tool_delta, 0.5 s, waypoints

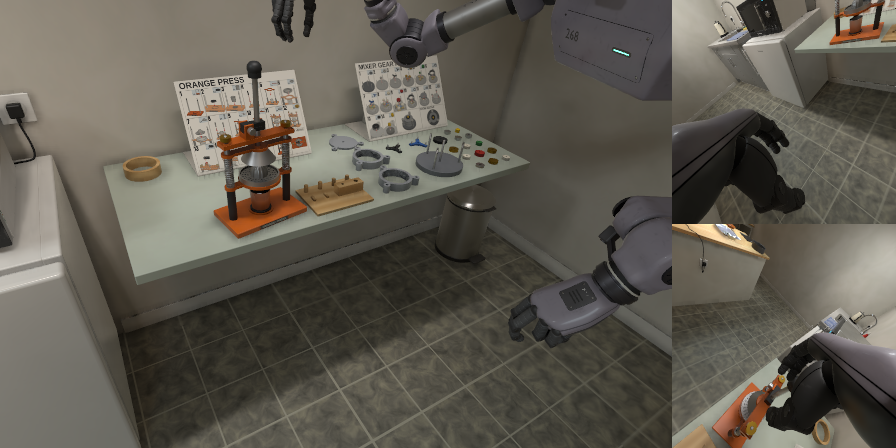R -76 206 1023, 3 100 2, -64 3 -77, 45, tips 15 16 124, 23 77 125, 5 77 125, -11 40 66, -27 38 59. L 376 531 469, 11 98 18, 99 -12 8, 59, tips 15 -9 124, 24 -84 125, 5 -84 126, -11 -40 66, -27 -37 60. Base. Camera 1479, 3 58 81, 100 -6 0

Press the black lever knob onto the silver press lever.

R551443481502501500501t500500500i500499500m500500500r500500500l500500499 L500500500500500500499t500500500i500500500m500500500r500499499l500500500 B500500500
